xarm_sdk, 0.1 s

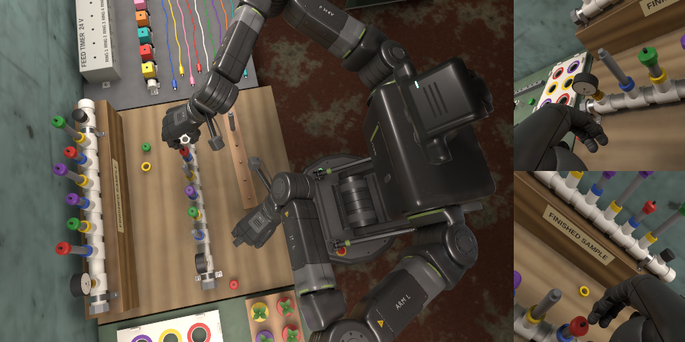R 581 -152 162, 0 0 -100, 100 -1 0, 20, tips 15 31 124, 24 63 125, 6 69 127, -10 40 66, -22 39 59. L 457 91 111, 0 -1 -100, -86 -50 0, 40, tips 15 -19 124, 24 -74 125, 6 -75 126, -10 -40 66, -21 -39 59. Base. Camera 464 193 991, -6 -27 -96, -98 19 0
right.set_servo_cartesian([580.8, -151.9, 162.3, -179.9, 0.1, 89.6])
right.set_gripper_position(175)
right.move_thumb(15.0, 31.1, 124.4)
right.move_index(23.8, 62.8, 125.3)
right.move_middle(6.2, 68.9, 127.1)
right.move_ring(-9.9, 40.3, 66.4)
right.move_little(-21.6, 39.2, 59.3)
left.set_servo_cartesian([456.7, 91.3, 111.5, 179.8, -0.2, -59.9])
left.set_gripper_position(355)
left.move_thumb(15.0, -19.3, 124.3)
left.move_index(23.8, -74.4, 125.3)
left.move_middle(6.2, -74.5, 125.6)
left.move_ring(-9.8, -39.9, 66.2)
left.move_little(-20.9, -39.4, 59.3)
base.move(0.0, 0.0, 0.0)

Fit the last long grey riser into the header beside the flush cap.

right.set_servo_cartesian([539.0, -177.1, 164.3, -179.8, 0.0, 89.6])
right.set_gripper_position(276)
right.move_thumb(15.0, 23.4, 124.3)
right.move_index(23.9, 69.1, 125.4)
right.move_middle(6.2, 69.9, 125.1)
right.move_ring(-10.0, 40.3, 66.7)
right.move_little(-21.4, 39.2, 59.3)
left.set_servo_cartesian([456.1, 100.9, 111.5, 179.8, -0.1, -59.9])
left.set_gripper_position(357)
left.move_thumb(15.0, -19.2, 124.8)
left.move_index(23.8, -74.7, 125.3)
left.move_middle(6.2, -74.6, 125.6)
left.move_ring(-9.8, -40.0, 66.6)
left.move_little(-20.7, -39.4, 59.3)
base.move(-0.2, 0.0, 0.0)
